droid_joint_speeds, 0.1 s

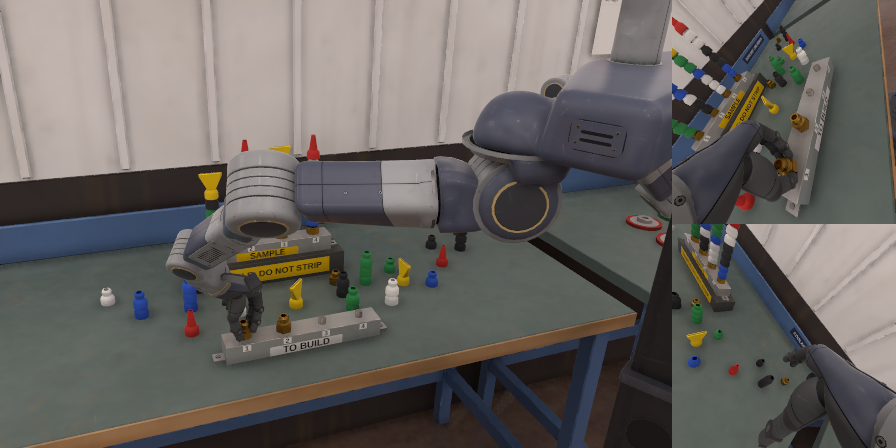R joints 93 59 -63 111 64 -86 2, 407 -416 1108, 0 0 -100, 100 0 0, 96, tips 15 -12 123, 24 105 124, 6 106 125, -10 40 66, -21 39 60. L joints 40 86 -132 53 -17 50 81, 552 256 909, 0 -1 -100, -27 96 -2, 20, tips 16 -28 124, 24 -62 125, 6 -65 125, -10 -43 56, -22 -42 51. Torso joints 686. Base. Camera -220 866 1555, 61 -68 -40, -74 -67 2

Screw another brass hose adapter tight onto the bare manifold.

[0.05, 0.07, -0.07, 0.02, 0.05, 0.06, 0.04, 0.00, 0.000, 0.000, 0.000, 0.000, 0.000, 0.000, 0.000, 0.000, 0.000, 0.000, 0.000, 0.000, 0.000, 0.000, 0.000, -0.24, -0.17, 0.21, -0.56, -0.29, 0.74, -0.52, 0.95, 0.000, 0.000, 0.000, 0.000, 0.000, 0.000, 0.000, 0.000, 0.000, 0.000, 0.000, 0.000, 0.000, 0.000, 0.000, -0.001, 0.000, 0.000, 0.00]
